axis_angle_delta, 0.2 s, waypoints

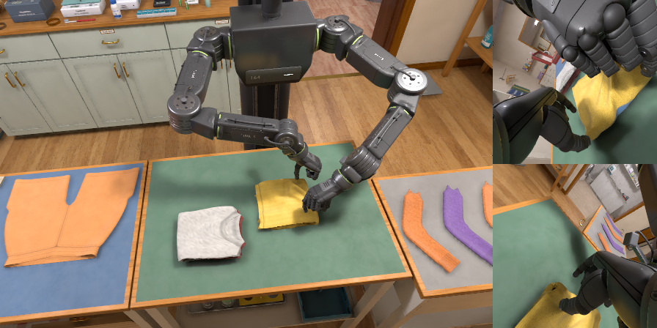R 461 63 862, 13 -14 -98, 5 99 -13, 28, tips 13 11 105, 13 67 105, 5 37 62, -8 34 55, -18 33 50. L 580 66 856, 26 -12 -96, -4 99 -14, 29, tips 12 -11 104, 13 -68 105, 5 -36 62, -8 -34 55, -18 -33 50. Base. Camera 1081 -155 1695, -64 3 -77, 9 100 -4

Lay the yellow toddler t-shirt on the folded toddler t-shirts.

right position: 0.0 0.0 -0.1; gripper: 2.8; thumb: 0.0 0.0 0.0; middle: 0.0 0.0 0.1; little: 0.0 0.0 0.0
left position: 0.0 -0.1 0.3; rotation: -0.62 0.57 -0.53 0.1; thumb: 0.0 0.0 0.0; index: 0.0 0.0 0.0; middle: 0.0 0.0 0.0; ring: 0.0 0.0 -0.1; little: 0.0 0.0 0.0
base: 0.0 0.0 0.0
